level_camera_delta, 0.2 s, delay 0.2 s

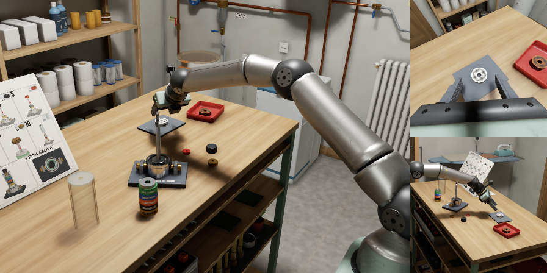R -123 572 1289, -31 71 64, 90 0 44, 70. Camera 651, 1 46 89, 100 -3 0

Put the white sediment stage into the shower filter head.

R498504504500500500500
